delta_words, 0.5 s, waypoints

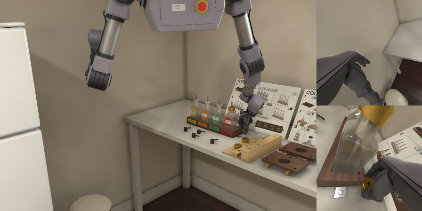R 478 685 1713, 0 100 0, -18 0 98, 33, tips 15 20 124, 22 68 126, 5 68 126, -11 40 66, -27 38 59. L -307 307 1643, 0 100 0, 18 0 -98, 96, tips 15 12 123, 26 -105 124, 5 -106 125, -16 -106 122, -40 -102 103. Base. Camera 703, -1 29 96, 100 4 0

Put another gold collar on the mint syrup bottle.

R right 0 close 18t503530491i499485496m500485494r500500495l500500496 L right 0t500500500 B500500500
